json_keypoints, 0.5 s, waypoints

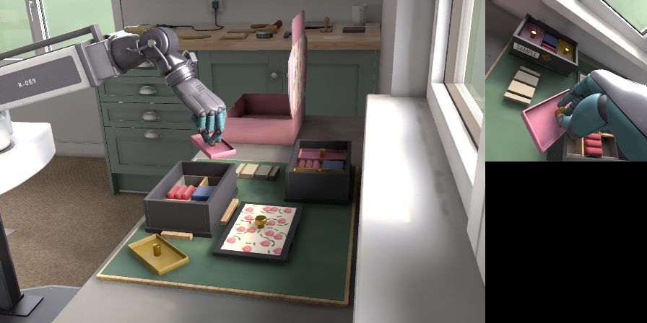R 641 7 126, -5 9 -99, 93 -36 -8, 4, tips 15 40 122, 24 62 123, 7 55 122, -8 29 69, -17 31 61. Base. Camera 939 -1020 502, -20 90 -38, 98 20 -4
{"arm": {"points": [647.6, -3.5, 245.5, 630.1, 11.4, 127.1, 652.2, 2.9, 125.2], "thumb": [14.9, 40.1, 121.6], "index": [24.1, 62.4, 122.7], "middle": [6.5, 55.3, 122.3], "ring": [-8.1, 29.4, 68.9], "little": [-17.2, 30.6, 61.2]}, "base": [0.0, 0.0, 0.000]}

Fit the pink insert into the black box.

{"arm": {"points": [652.7, -35.8, 248.6, 629.5, -25.1, 130.9, 649.3, -25.4, 128.7], "thumb": [16.0, 45.2, 119.7], "index": [23.1, 59.0, 121.8], "middle": [6.3, 54.5, 121.5], "ring": [-8.3, 29.5, 67.6], "little": [-16.4, 30.7, 61.9]}}
